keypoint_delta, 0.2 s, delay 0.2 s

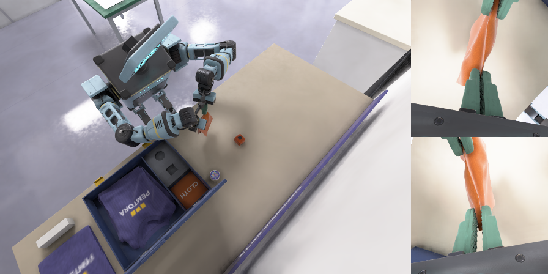R -90 878 506, 14 94 32, 95 -3 -31, 8. L -62 878 596, -8 94 -34, -95 3 30, 2. Base. Camera 1850, -6 89 45, 100 6 0

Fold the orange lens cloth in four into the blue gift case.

R465469489532500490519498483 L499468472500501505488500501 B500500500
